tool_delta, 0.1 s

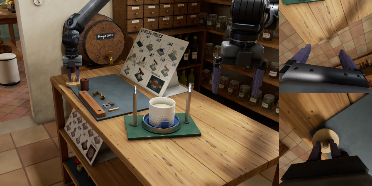R -341 538 1404, 0 100 0, 99 0 13, 31. L 259 289 693, 0 100 0, 99 0 -14, 94. Base. Camera 1399, 1 40 92, 100 -1 0

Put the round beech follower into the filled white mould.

R500500500500500500478 L500500500 B500500500
